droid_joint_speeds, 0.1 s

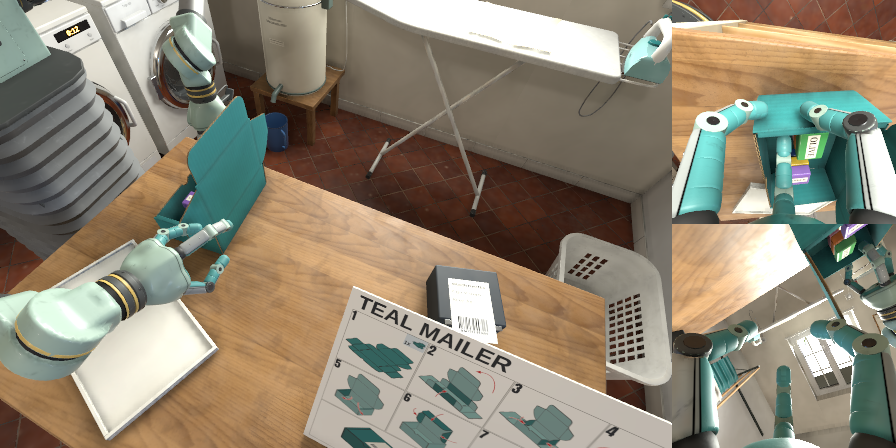R joints 79 29 -75 40 -64 86 40, 683 -134 986, 13 90 -42, -46 43 78, 63, tips 0 -39 146, 34 20 146, -35 20 147. L joints 110 28 -128 105 -100 60 86, 508 132 881, 10 -10 -99, 85 53 3, 39, tips 0 28 147, 24 -14 147, -24 -14 146. Torso joints 337. Base. Camera 962 -356 1466, -17 56 -81, 93 35 5

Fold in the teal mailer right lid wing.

[0.00, 0.00, 0.00, 0.00, 0.00, 0.00, 0.00, 0.55, 0.000, 0.000, 0.000, 0.000, 0.000, 0.000, 0.000, 0.000, 0.000, -0.01, 0.00, 0.00, -0.02, 0.00, 0.00, -0.01, 0.72, 0.000, 0.000, 0.000, 0.000, 0.000, 0.000, 0.000, 0.000, 0.000, 0.000, 0.000, 0.000, 0.00]
